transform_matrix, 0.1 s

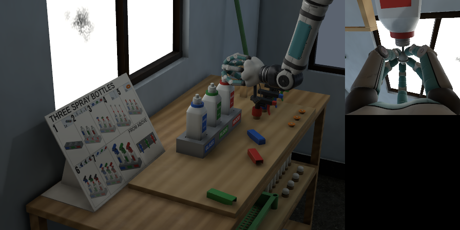R 672 -139 240, 97 -22 -8, 19 53 83, 19, tips 0 -18 147, 20 -6 147, 9 14 146, -11 15 147, -16 -5 146. Base. Camera -51 1645 882, 43 -81 -40, -88 -47 1
matrix: 0.142 0.193 0.971 0.672 0.818 0.529 -0.224 -0.139 -0.557 0.826 -0.082 0.240; gripper: 0.019; thumb: 0.000 -0.018 0.147; index: 0.020 -0.006 0.147; middle: 0.009 0.014 0.146; ring: -0.011 0.015 0.147; little: -0.016 -0.005 0.146
base: 0.000 0.000 0.000

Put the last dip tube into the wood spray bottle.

thumb: 0.000 -0.019 0.147; middle: 0.009 0.013 0.146
